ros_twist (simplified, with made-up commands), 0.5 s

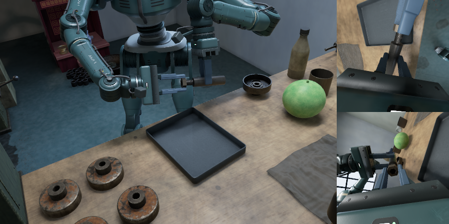R 522 174 996, -30 95 -12, 54 6 -84, 28. L 496 247 991, 36 7 -93, -87 -32 -36, 27. Camera 1254 243 1445, -79 -13 -60, -10 99 -8

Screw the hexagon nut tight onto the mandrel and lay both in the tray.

right_twist: {linear: {x: -0.001, y: 0.000, z: 0.001}, angular: {x: -0.42, y: 1.31, z: -0.16}}
right_gripper: {position: 0.046}
left_twist: {linear: {x: 0.000, y: 0.000, z: 0.000}, angular: {x: 0.00, y: 0.00, z: 0.00}}
left_gripper: {position: 0.000}
